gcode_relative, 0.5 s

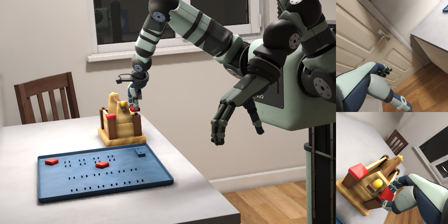R 296 -605 136, 1 -3 -100, -14 -99 3, 27, tips 13 19 104, 20 58 105, 5 58 105, -8 36 47. L 437 352 266, 0 0 -100, -100 0 0, 81, tips 13 10 103, 18 -89 104, 3 -89 105, -11 -90 102. Base. Camera 974 1257 554, -39 -90 -22, -91 41 -7

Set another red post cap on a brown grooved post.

T1 G91 G1 X0.5 Y1.5 Z-0.4 A0.0 B0.0 C0.0 S12.2
